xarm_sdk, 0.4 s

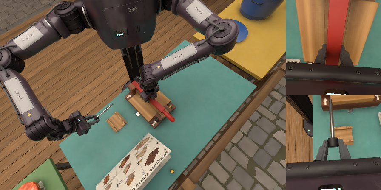R 424 -293 179, -30 52 -80, 87 49 0, 25. L 360 35 116, 0 0 -100, -49 87 0, 30. Base. Camera 663 -23 880, -40 2 -91, 23 97 -8
right.set_servo_cartesian([423.6, -293.3, 178.9, -179.7, -37.1, 119.4])
right.set_gripper_position(191)
left.set_servo_cartesian([360.3, 34.8, 116.4, -179.7, 0.0, -150.4])
left.set_gripper_position(229)
base.move(0.0, 0.0, 0.0)

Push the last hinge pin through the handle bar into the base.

right.set_servo_cartesian([423.5, -293.5, 178.9, -179.7, -37.1, 119.4])
right.set_gripper_position(0)
left.set_servo_cartesian([360.6, 34.4, 115.9, -179.7, 0.1, -150.4])
left.set_gripper_position(399)
base.move(0.1, 0.0, 0.0)
